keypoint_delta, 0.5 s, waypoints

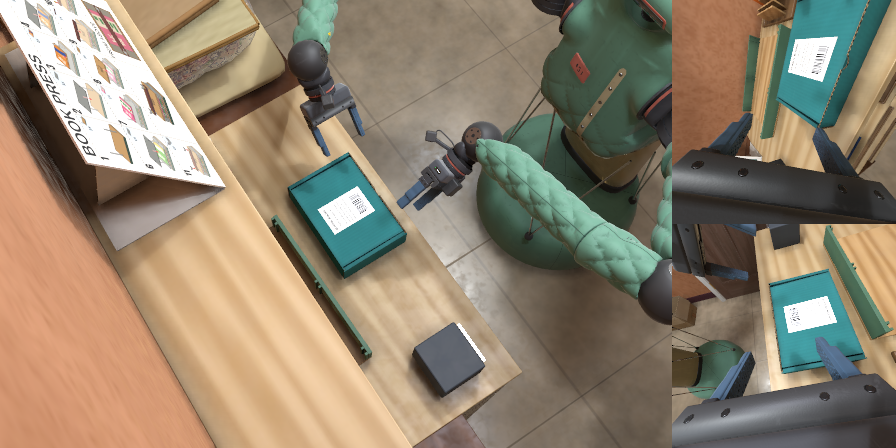R -12 1606 827, 36 74 -56, -84 0 -54, 85. L 141 1611 671, -70 55 -45, 46 84 29, 84. Base. Camera 1776, -2 93 36, 100 2 0

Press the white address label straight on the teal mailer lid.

done
